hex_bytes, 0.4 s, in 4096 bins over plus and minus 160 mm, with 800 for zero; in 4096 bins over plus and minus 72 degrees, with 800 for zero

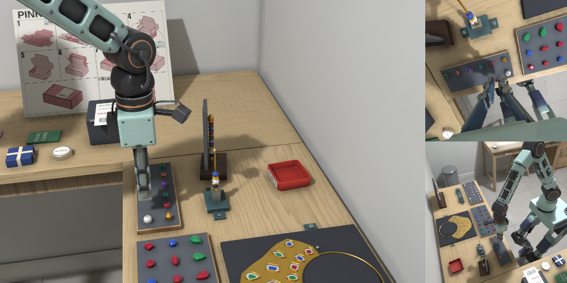R -142 528 690, -1 100 0, 16 0 -99, 11. Base. Camera 594, -1 52 85, 100 2 0

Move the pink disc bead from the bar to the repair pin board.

7E7807872800800800F57800800800
